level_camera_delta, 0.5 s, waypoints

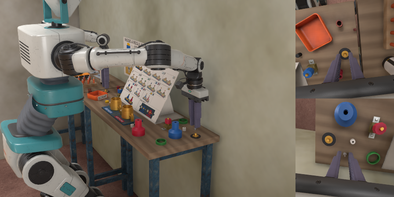R 200 599 1443, 6 100 3, -48 0 87, 22. L -240 590 1986, 0 100 1, -48 0 88, 24. Base. Camera 629, 0 32 95, 100 0 0

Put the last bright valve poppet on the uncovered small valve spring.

R500500500499500500478 L500500500
